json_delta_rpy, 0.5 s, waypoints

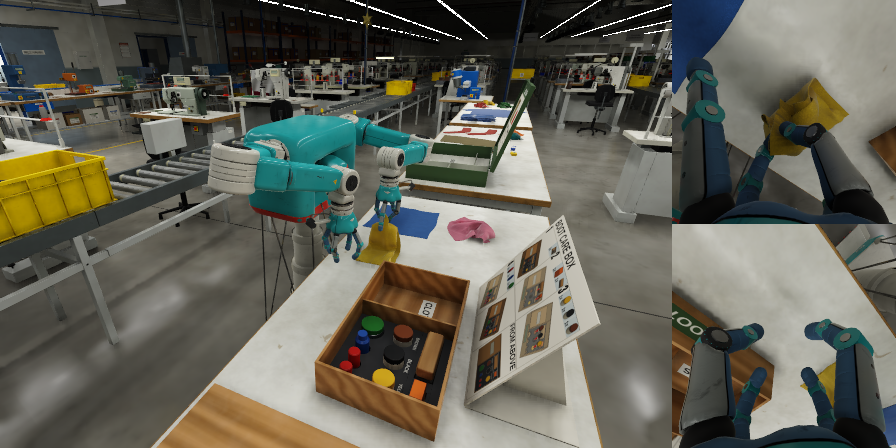R 304 -299 121, 1 0 -100, -2 100 0, 58, tips 0 -35 123, 36 0 123, 0 36 123, -36 0 123. L 339 -19 115, 0 0 -100, 100 5 0, 1, tips 0 3 122, 85 0 118, 0 -12 123, -75 0 122. Base. Camera 676 -1057 616, -41 80 -43, 89 46 -1

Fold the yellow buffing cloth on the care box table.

{"right": {"thumb": {"thumb_x": 0.0, "thumb_y": 0.0, "thumb_z": 0.2}, "index": {"index_x": -0.1, "index_y": 0.0, "index_z": 0.2}, "middle": {"middle_x": 0.0, "middle_y": -0.4, "middle_z": 0.5}, "ring": {"ring_x": 0.3, "ring_y": 0.0, "ring_z": -0.1}}, "left": {"position": {"x": -0.9, "y": 8.7, "z": 31.7}, "grip": 0.00, "thumb": {"thumb_x": 0.0, "thumb_y": -15.0, "thumb_z": -10.2}, "index": {"index_x": 0.8, "index_y": 0.0, "index_z": -0.5}, "middle": {"middle_x": 0.0, "middle_y": 22.4, "middle_z": -14.4}, "ring": {"ring_x": -0.3, "ring_y": 0.0, "ring_z": -0.2}}}
